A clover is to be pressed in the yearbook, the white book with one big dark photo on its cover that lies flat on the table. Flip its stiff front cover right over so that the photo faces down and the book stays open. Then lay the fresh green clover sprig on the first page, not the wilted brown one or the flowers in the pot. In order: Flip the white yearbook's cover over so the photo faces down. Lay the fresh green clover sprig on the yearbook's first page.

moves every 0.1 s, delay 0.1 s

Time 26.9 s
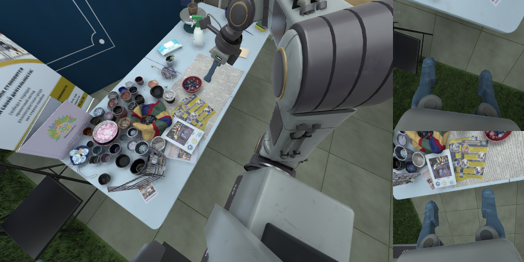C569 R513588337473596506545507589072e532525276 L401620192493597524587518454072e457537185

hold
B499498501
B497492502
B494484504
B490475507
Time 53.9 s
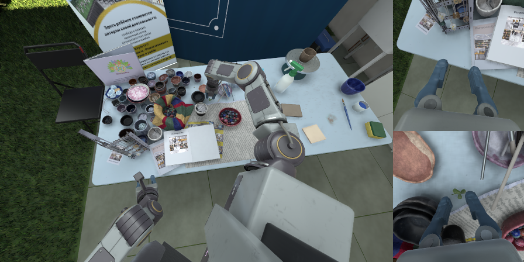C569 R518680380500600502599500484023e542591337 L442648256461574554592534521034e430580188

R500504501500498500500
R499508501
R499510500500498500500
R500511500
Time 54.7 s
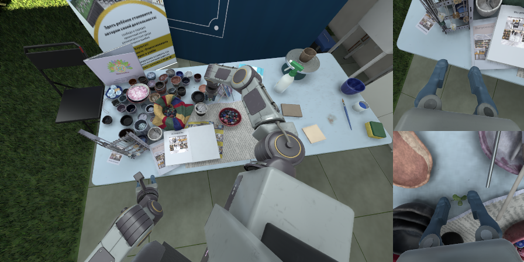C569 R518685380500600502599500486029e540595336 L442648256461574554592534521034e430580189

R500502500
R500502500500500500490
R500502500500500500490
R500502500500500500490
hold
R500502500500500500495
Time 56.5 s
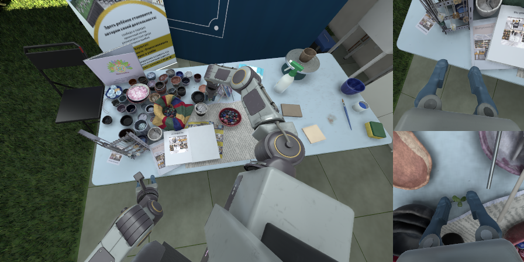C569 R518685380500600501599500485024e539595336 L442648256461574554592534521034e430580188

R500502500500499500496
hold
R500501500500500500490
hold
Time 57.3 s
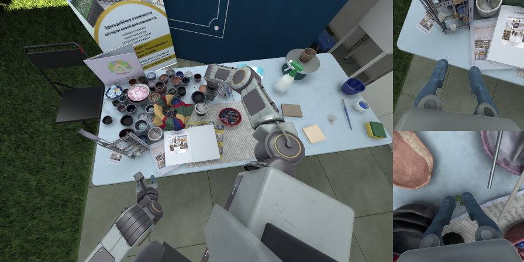C569 R518685381500600501599500486013e539595336 L442648256461574554592534521034e430580188

hold
hold
hold
hold
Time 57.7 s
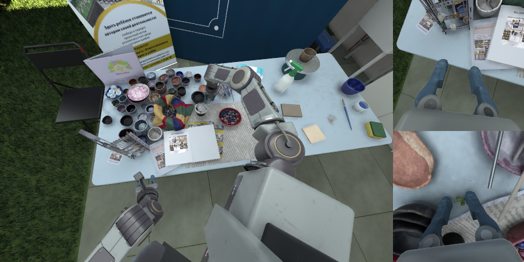C569 R517685381500600501599500486025e539595336 L442648256461574554592534521034e430580188

hold
hold
R501499499
R501496499
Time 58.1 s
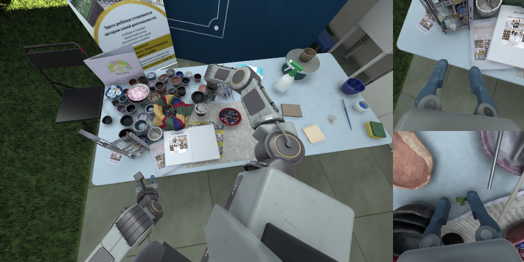C569 R518685381500600501599500486028e539595336 L442648256461574554592534521034e430580188

R500494499
R500493500
R500495501
R500497500
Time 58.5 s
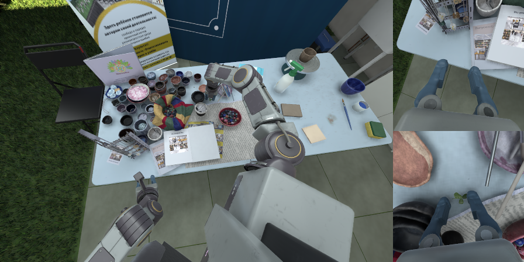C569 R518683380500600501599500486028e540594337 L442648256461574554592534521034e430580188

hold
hold
hold
R501501500500505500500
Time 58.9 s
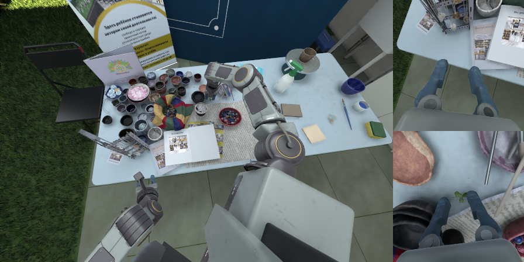C569 R518683380500600501599500486028e540593337 L442648256461574554592534521034e430580188

R502503499500509500500
R502505499500512500500e502508499
R501506499500511500500e500510499
R500506500500508500500
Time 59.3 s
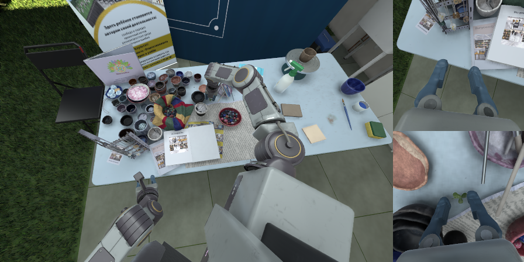C569 R518684380500600501597500476028e541594337 L442648256461574554592534521034e430580189

R500506500
hold
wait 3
R500501500
hold
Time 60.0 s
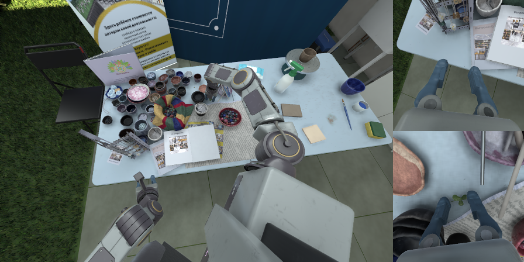C569 R518685380500600501596500471028e540597336 L442648256461574554592534521034e430580188

R500501500500500500490
R500501500500500500490
R500501500500500500490
hold
hold
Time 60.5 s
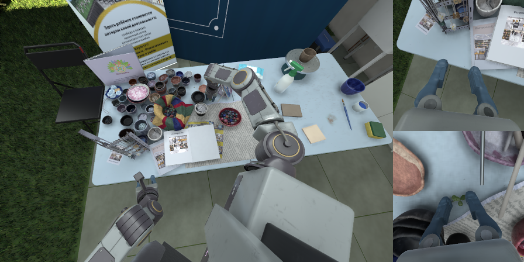C569 R518685380500600501596500471022e540597336 L442648256461574554592534521034e430580188

hold
hold
R500500500
R500499500
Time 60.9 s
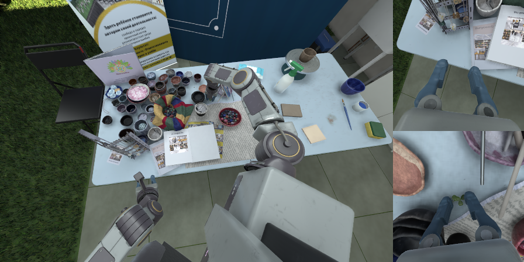C569 R518685380500600501596500471020e540597336 L442648256461574554592534521034e430580188

R500497500
R500496500
R500494500500500500504
R500494500
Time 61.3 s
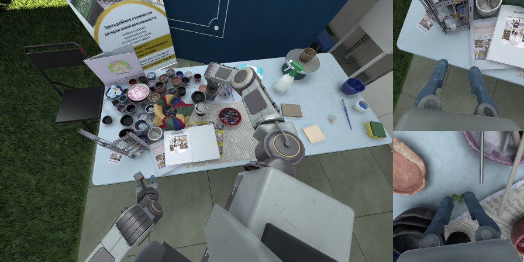C569 R518684380500600501596500471018e540596336 L442648256461574554592534521034e430580189

R500495500
hold
hold
hold
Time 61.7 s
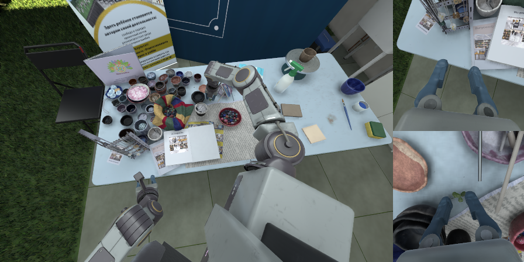C569 R518683380500600501596500471022e541595337 L442648256461574554592534521034e430580188

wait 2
R500500500500489500506
R500500500500476499500
R500500500500458499500
R499500500500445499500
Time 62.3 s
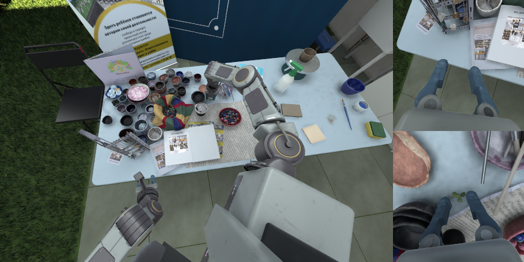C569 R518683380501600501599499487028e541595337 L442648256461574554592534521034e430580189

R500500500500437500500
R500500500500435500500
R500500500499434499500
R500500500500434499500
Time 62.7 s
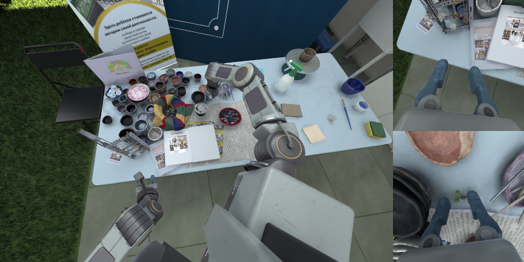C569 R518683380500600501582499557028e541592337 L442648256461574554592534521034e430580189

R500500500500434499500
R500500500500434499500
R501500500499434499500
R500500500499435499500e496496500
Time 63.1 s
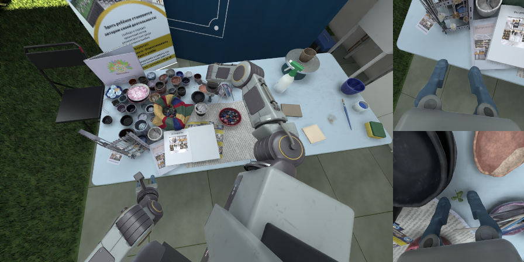C569 R518683380501600502516498599028e539590337 L442648256461574554592534521034e430580189

R500500500499443500500
R500500500500455500500
R501500500500473500500
R500500500500487500500
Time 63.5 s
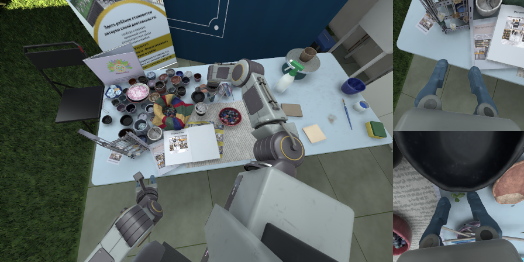C569 R518682380500600501457499590028e538587337 L442647256461574554592534521034e430579188

hold
hold
hold
R498502499499501500497
R497504499498500501500
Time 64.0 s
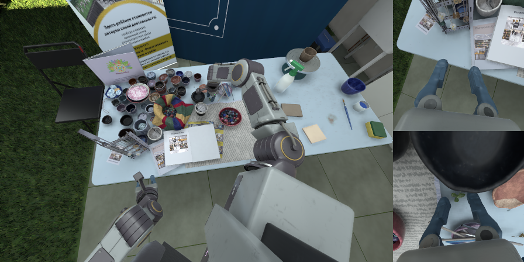C569 R518682380500600501447499585028e538587337 L442647256461574554592534521034e430579188

R497506499498500501500
R499506500
R499506500
R500505500
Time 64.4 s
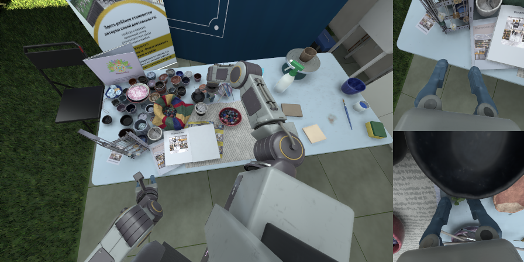C569 R517684380499600499447500585025e537589336 L442647256461574554592534521034e430579189

hold
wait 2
R500500500
R500499501
R499499502
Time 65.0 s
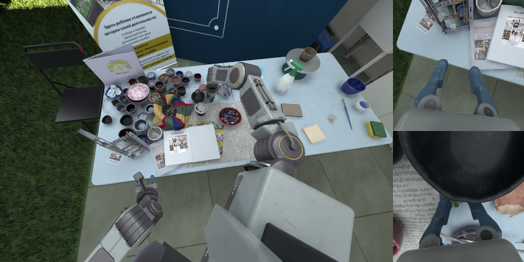C569 R517684380499600499447500585025e536590336 L442647256461574554592534521034e430579188

R497499504
hold
hold
R500501501
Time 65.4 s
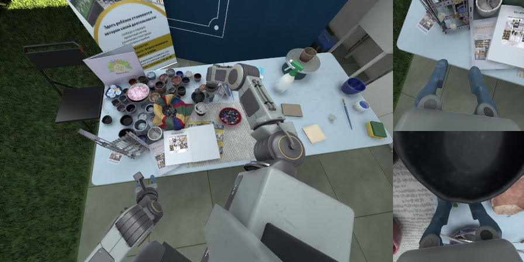C569 R517684381499600499447500585025e536590336 L442647256461574554592534521034e430579188

R500502501
hold
hold
R500501500500500500493
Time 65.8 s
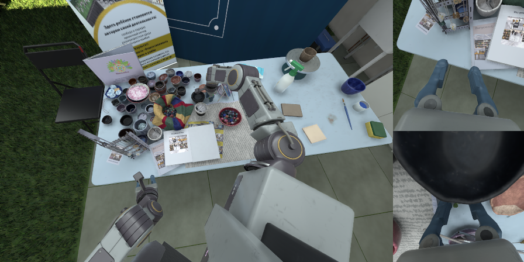C569 R517684381499600499447500585025e535591336 L442647256461574554592534521034e430579188

hold
hold
hold
hold
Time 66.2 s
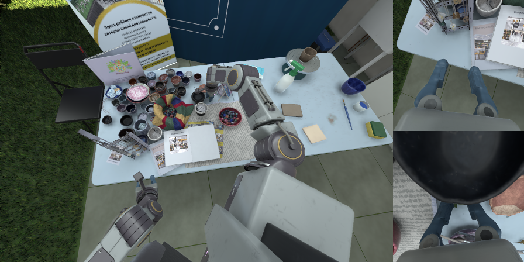C569 R517685381499600499447500585018e535591336 L442647256461574554592534521034e430579188

hold
R500500499
R500498499
R500496499
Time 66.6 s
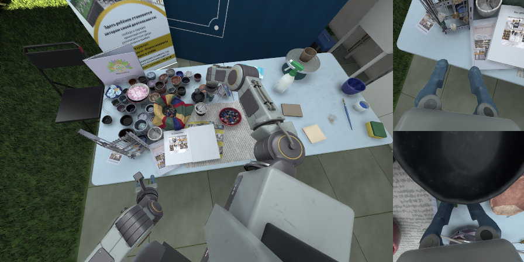C569 R517684381499600499447500585018e535591336 L442647256461574554592534521034e430579188

R500494500
R500492501
R500492500
R500494500
